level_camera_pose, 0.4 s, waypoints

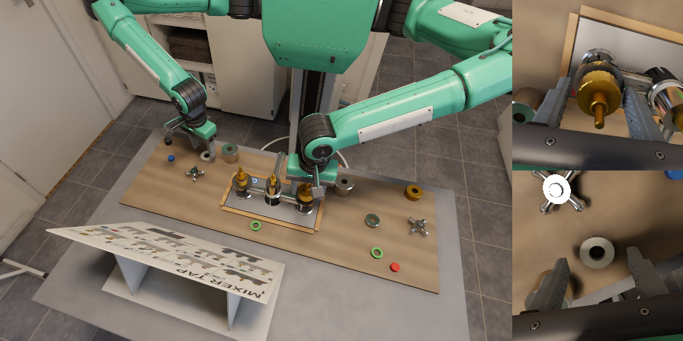R -195 678 593, -1 100 0, -80 0 60, 62. L 105 633 396, 0 100 0, -97 0 23, 56. Base. Camera 730, -4 80 59, 100 4 0
R451669398499600500420500560062 L526658349500600500403500523056 B500500500

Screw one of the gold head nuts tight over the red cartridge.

L526658349500600501419501441016
